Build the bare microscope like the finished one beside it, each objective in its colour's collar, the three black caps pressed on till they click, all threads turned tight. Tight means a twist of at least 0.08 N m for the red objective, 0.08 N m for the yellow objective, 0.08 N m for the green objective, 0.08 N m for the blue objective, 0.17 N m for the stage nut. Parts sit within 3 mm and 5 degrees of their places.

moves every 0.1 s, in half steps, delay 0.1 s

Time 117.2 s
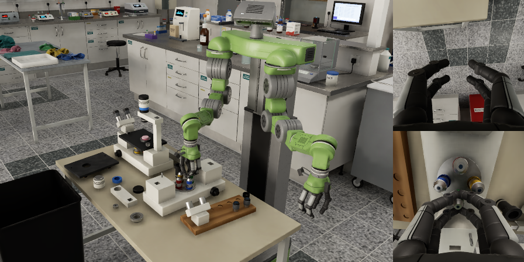C522 R495709634501600500440500580000t518496646i518506646m482505646r482495646e521655706 L608692539500600500585500553035t518525647i518475647m482475647r482525647e597645614

R495498502499624503500
R494498505500624500500
R494496507500622500500t500516491i500475485m500477486r500523487
R497496508501622502500t500508495i500485492m500486493r500513493
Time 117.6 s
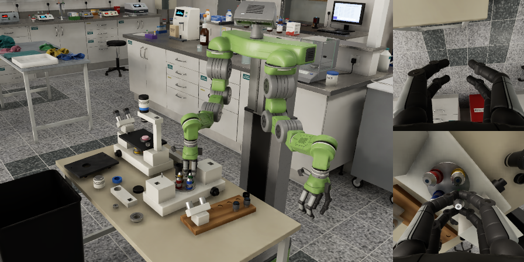C522 R495709634500600500511500599000t518496646i518506646m482505646r482495646e521660706 L608692539500600500585500553035t518525647i518475647m482475647r482525647e597645614

R497498508501622502500t500501498i500495497m500497498r500503498
R499498507500624500500t500500498i500497498m500498498r500501498
R500498509500624500500m500498498
R501498508500624500500t500502499
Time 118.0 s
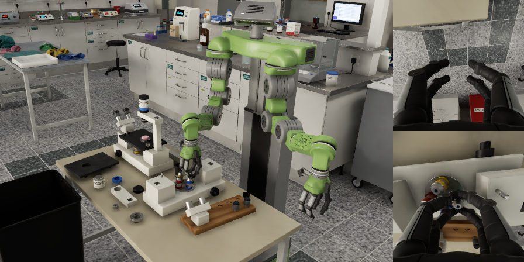C522 R496709635501600500588500547000t518493646i518506646m482506646r482494646e521664706 L608692539500600500585500553035t518525647i518475647m482475647r482525647e597645614

R503498507500622500500r500503499
R505498506500622500500
R505498506502622499500e499506494
R506498504502624499500m500496499e501500497
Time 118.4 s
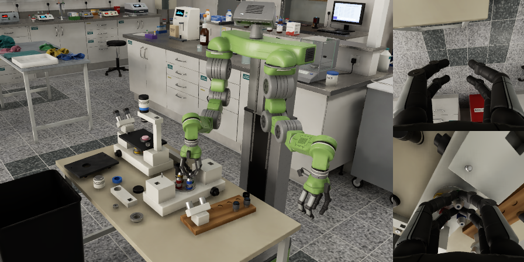C522 R496709635500600499597500474000t518493646i518506646m482507646r482493646e520669705 L607692539500600500585500553035t518525647i518475647m482475647r482525647e597645614

R506498504500624500500
R507498501500624500500r500503499e499506494
R506500499500622500500e499498494
R506500499499622498500m500495498r500504499e499496494
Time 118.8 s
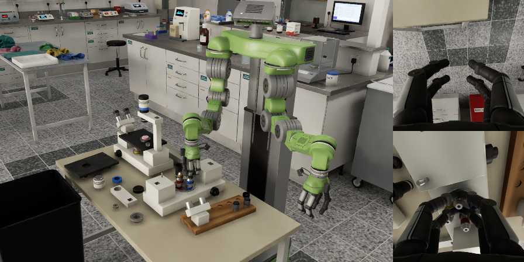C522 R496709635500600500532500405000t518493646i518506646m482507646r482494646e520670705 L607692539500600500585500553035t518525647i518475647m482475647r482525647e597645615

R504498498499622498500e498500495
R504498498499622498500
R503500497500622500500r500504498
R501498497500622500500m500495498
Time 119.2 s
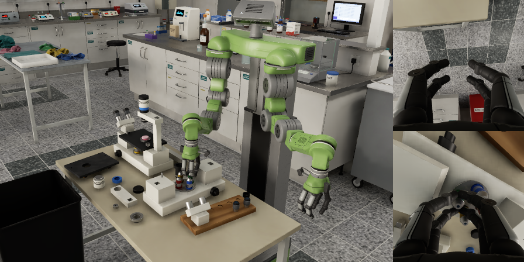C522 R496709634500600500449500414000t518493646i518506646m482507646r482494646e520670704 L607692539500600500585500553035t518525647i518475647m482475647r482525647e597645614

R501498497500614500500
R501498497499574498500
R504498498497532499500
Rm500495498
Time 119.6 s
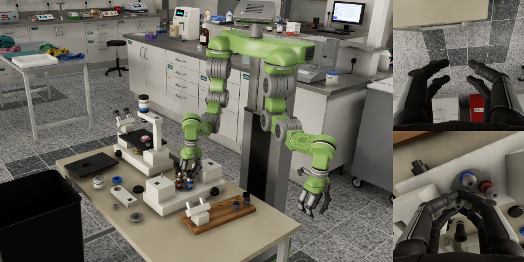C522 R496709634500600500405500470000t518493646i518506646m482507646r482493646e519673702 L607692539500600500585500553035t518525647i518475647m482475647r482525647e597645614

R503498497500500500500r500505498
hold
Rm500494498
R502496499498492501500i500497499
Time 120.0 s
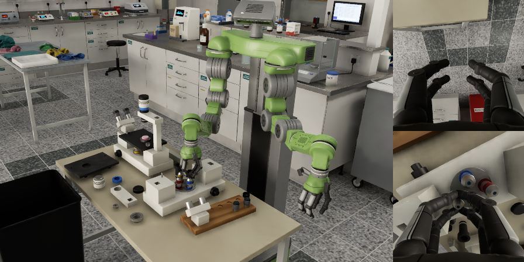C522 R496709634500600500404500473000t518493646i518506646m482507646r482494646e519674702 L607692539500600500585500553035t518525647i518475647m482475647r482525647e597645614

R501494502498452501500t500499499i500501499m500498499r500501499
R501494506499408498500t500493500i500508500m500505500r500495500
R499494507500384500500t500489501i500512501m500509500r500492500
R500496504500380500500m500510501r500492500
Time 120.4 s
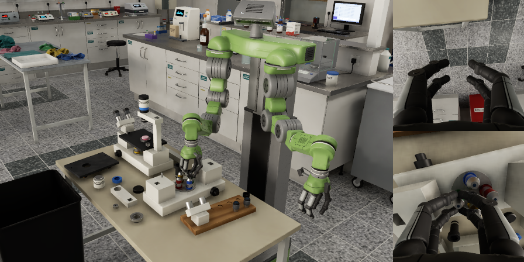C522 R496709634500600500417500445001t518491645i518508645m482507646r482492646e520672703 L607692539500600500585500553035t518525647i518475647m482475647r482525647e597645614

R501498502500380500500
R501500502500380500500t500499500m500503500
R499498503500380500500t500501500i500501500
R500500504500380500500i500499500
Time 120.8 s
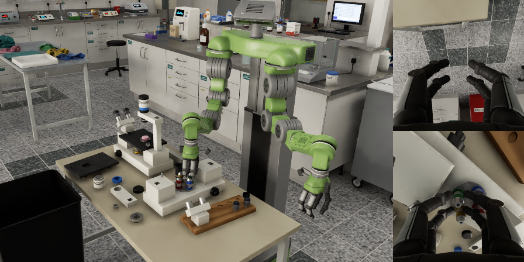C522 R496708634500600500487500401020t518482646i518518647m482516647r482484646e520669704 L608692539500600500585500553035t518525647i518475647m482475647r482525647e597645614

R499498503500380500500i500499500
R501500502500380500500
R501500502500380500500t500501500i500499500
R502500504500380500500
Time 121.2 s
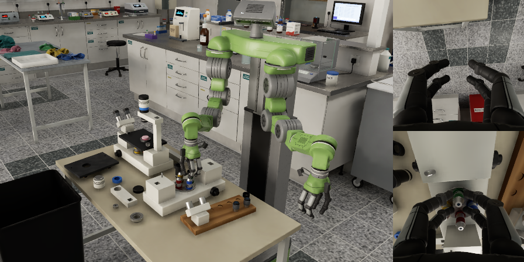C522 R495708634500600500566500425018t518483646i518517647m482516646r482484646e520665705 L607692539500600500585500553035t518525647i518475647m482475647r482525647e597645614

R499500503500380500500r500500501
R499498503500382500500
R499498503500380500500
R502498504500380500500
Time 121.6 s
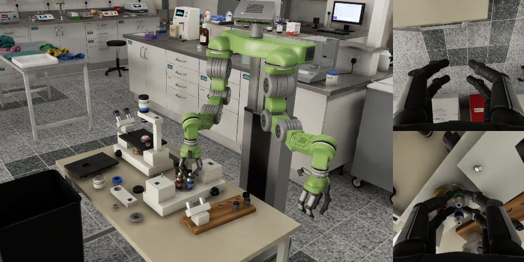C522 R495709634500600500600500499016t518484646i518516647m482516646r482483647e521661706 L607692539500600500585500553035t518525647i518475647m482475647r482525647e597645614

R502500504500380500500
R501498502498380501500
R501498502500380500500
R501498502500380500500e500492500
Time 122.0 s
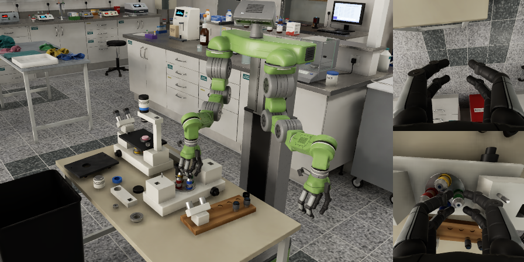C522 R496708634500600500566500575016t518484646i518516647m482516646r482484647e521658707 L607692539500600500585500553035t518525647i518475647m482475647r482525647e597645614

R501500502500382500500
R501500502500380500500m500501501e500504500 Le499498498
R499498503500380500500
R499498503500380500500t500502500i500497500m500498500r500504500
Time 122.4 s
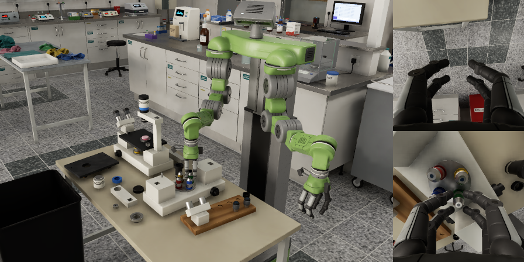C522 R496709634500600500487500599016t518484646i518516647m482516646r482484647e521656706 L607692539500600500585500553035t518525647i518475647m482475647r482525647e597645614

R499498503499380498500t500504500i500495500m500495500r500506500
R502500504499380498500t500504500i500495500m500495500r500506500
R502502504498380501500t500504500i500495500m500495500r500506499
R501504502498388501500t500504501i500495500m500495500r500506500
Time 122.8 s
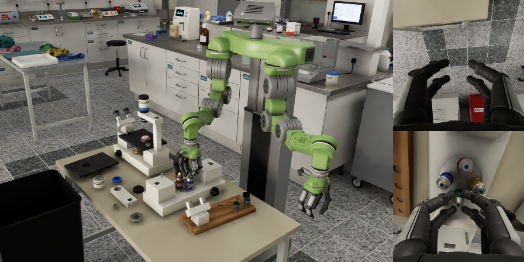C522 R496709634501600500417500556009t518487646i518512647m482513647r482489647e521653707 L607692539500600500585500553035t518525647i518475647m482475647r482525647e597645614

R501502502500428500500t500504500i500495500m500495500r500506500
R499500503500480500500t500505500i500494500m500495500
R498498501500542500500t500503499i500496499m500496499r500504499
R497498499500592500500t500510495i500486493m500486493r500515492
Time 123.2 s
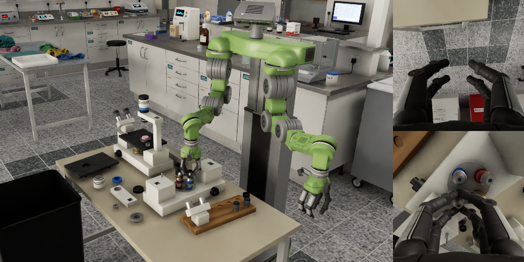C522 R496709634500600500400500507000t518492647i518507647m482508647r482494647e521651707 L607692539500600500585500553035t518525647i518475647m482475647r482525647e597645614

R497498497500618500500t500518490i500475485m500474485r500526484
R495498498498622501500t500523486i500468478m500467478r500533477
R494498501498622501500t500522487r500532478
R494496501498622501500i500469479m500468479
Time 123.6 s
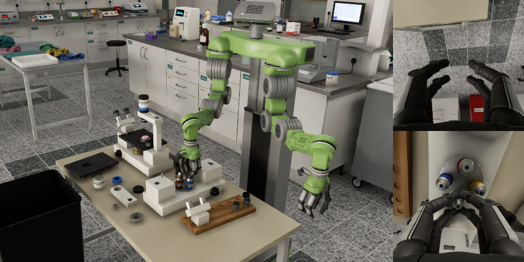C522 R495709634500600500430500572000t518495645i518505646m482506646r482496646e521655706 L607692539500600500585500553035t518525647i518475647m482475647r482525647e597645614

R495496502500622500500
R493496503500624500500
R494498505501624502500t500518490i500472483m500471483r500528482
R496496506501622502500t500512494i500482490m500481490r500519489
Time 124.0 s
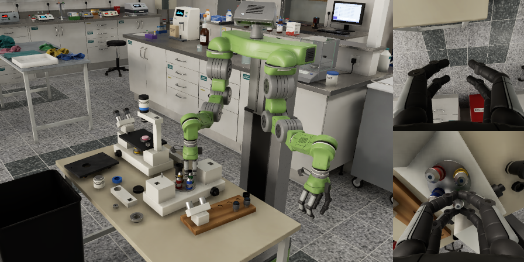C522 R495709635501600500509500600000t518495645i518505646m482506646r482497646e520660706 L608692539500600500585500553035t518525647i518475647m482475647r482525647e597645614

R497496508501622502500t500504497i500492495m500491495r500509495
R497498508500622500500t500500499i500498499m500497498r500502498
R499498507500624500500t500500499i500498499m500497498
R499498507501624502500i500498499m500497498
